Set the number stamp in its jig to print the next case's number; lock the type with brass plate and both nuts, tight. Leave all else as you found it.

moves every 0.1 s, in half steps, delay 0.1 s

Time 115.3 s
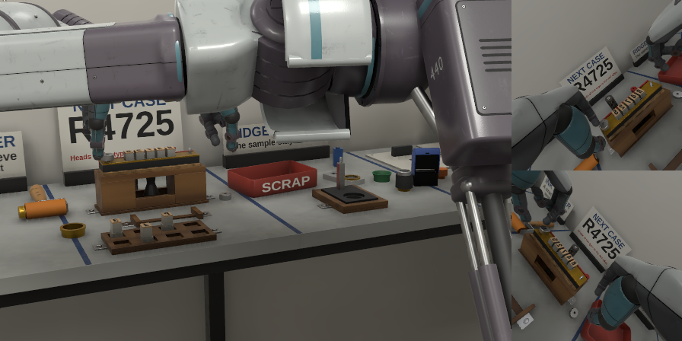C514 R483577632508599511441496581018t521532653i523585655m509554593e606502628 L423571613499600508518508402011t522465653i523419655m508446593e392521472

R500564500490520509500e501552504
R501558498492518510500e501548503
R501548498495514509500e499540502
R501530498495510507500
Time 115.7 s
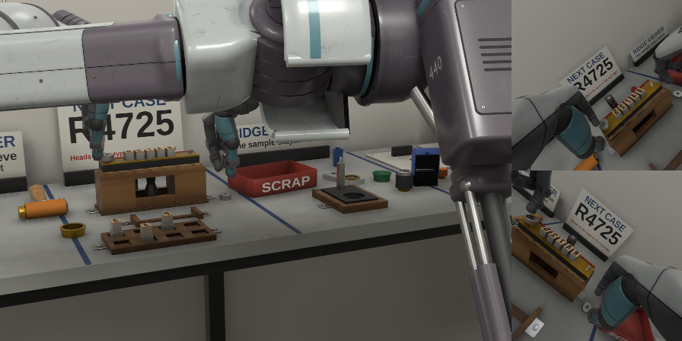C514 R483590631501600504454497589018t521532653i523585655m509554593e606512629 L423571613499600508518508402011t522465653i523419655m508446593e392521472

R501518498497506503500
hold
hold
R502512507502500501500
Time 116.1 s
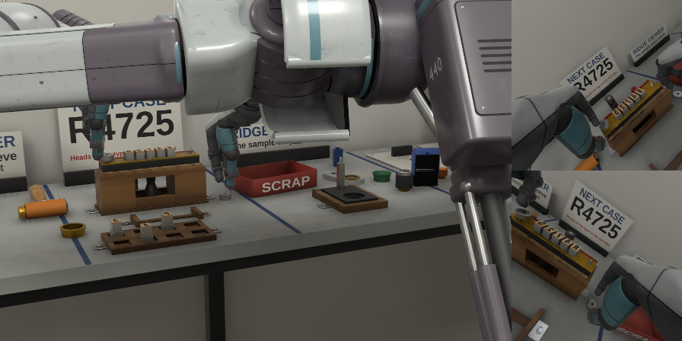C514 R482593631499600502457498590018t521532653i523585655m509554593e606515629 L423571613499600508518508402011t522465653i523419655m508446593e392521472

R501524515504500501500
R501528515
R501524509502500501500
R501520504
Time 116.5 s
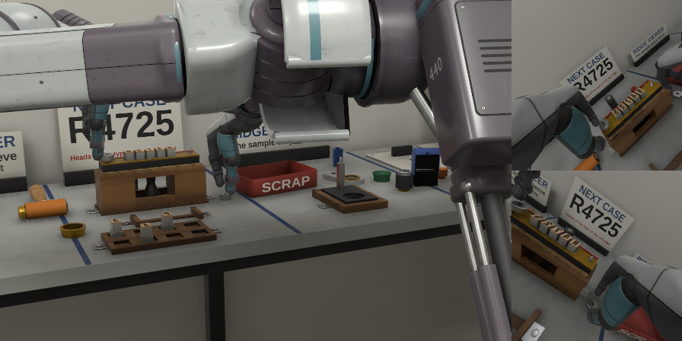C514 R483597634498600504457496590018t521532653i523585655m509554593e607518629 L423571613499600508518508402011t522465653i523419655m508446593e392522472

R499518502e498504499
R500514500
R500508500
hold
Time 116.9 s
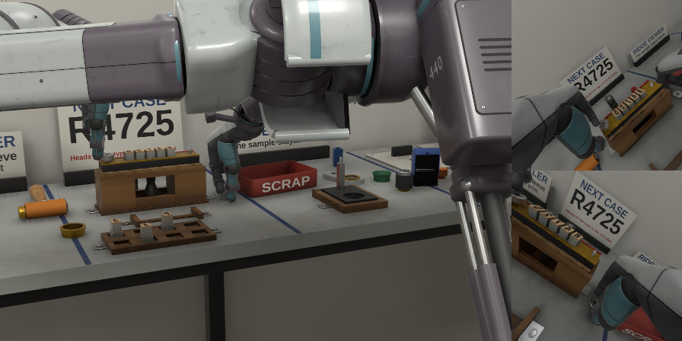C514 R483600634498600504457495590018t521532653i523585655m509554593e606519629 L423571613499600508518508402011t522465653i523419655m508446593e392521472

hold
R501504498502500501500t500503500i500498500
Rt500506500i501494500
Rt500506500
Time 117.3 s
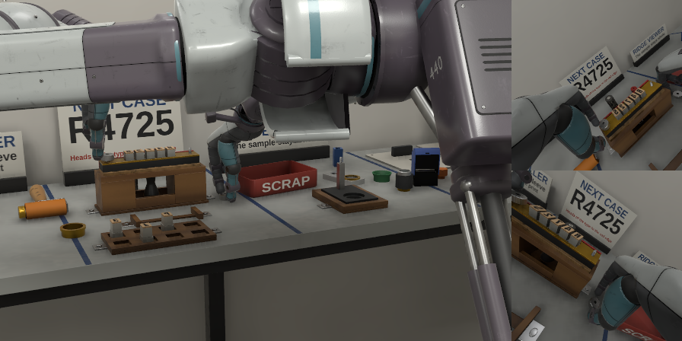C514 R483600634498600504457495590015t521533653i523583655m509554593e607519629 L423571613499600508518508402011t522465653i523419655m508446593e392521472

R499504502502500501500t501506500i501494500
R499504502t500505500i500494500
Rt501502499i500498499
Rt501505498i501496498m500500498
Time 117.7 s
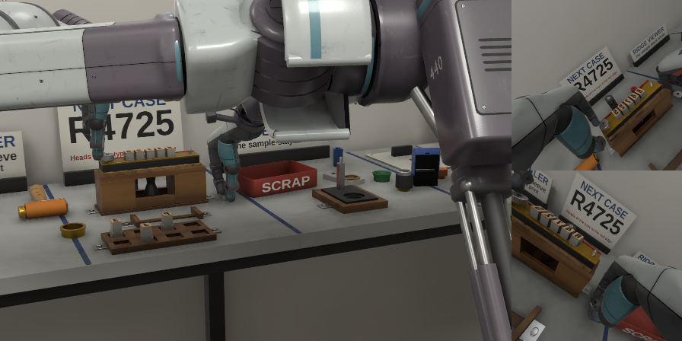C514 R483600634497600505457495590010t521536654i523578655m509554593e607519629 L423571613499600508518508402011t522465653i523419655m508446593e392521472

Rt501508498i501494498m500499496
hold
Rm500500496
Rm500500496
